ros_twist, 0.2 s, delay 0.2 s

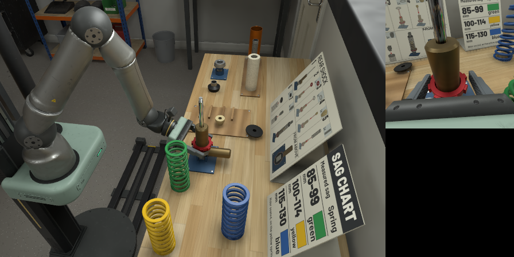R 541 143 77, 93 -16 -33, -18 -98 0, 81. Camera 667 -543 800, -17 72 -68, 98 19 -4

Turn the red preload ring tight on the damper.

twist: {linear: {x: -0.126, y: 0.034, z: -0.001}, angular: {x: 0.00, y: 0.00, z: 0.00}}
gripper: {position: 0.079}
